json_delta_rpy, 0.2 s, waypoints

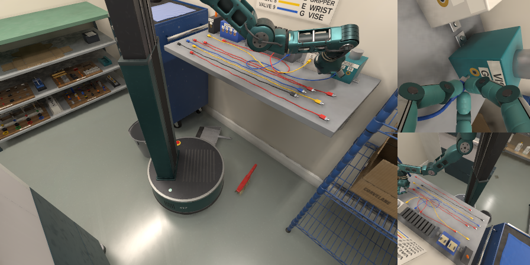R 695 12 936, 66 41 -63, 75 -36 55, 5, tips 0 -10 149, 9 5 153, -10 6 150. Base. Camera 162 -794 1391, -5 69 -72, 100 4 -3

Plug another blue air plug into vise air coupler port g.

{"arm": {"position": {"x": 7.8, "y": 3.5, "z": 0.4}, "rotation": {"roll": 0.0, "pitch": 0.0, "yaw": -1.2}, "grip": 0.09, "thumb": {"thumb_x": 0.0, "thumb_y": 21.4, "thumb_z": -14.3}, "index": {"index_x": 0.0, "index_y": -0.6, "index_z": -0.1}, "middle": {"middle_x": 30.6, "middle_y": -17.8, "middle_z": -27.3}}}
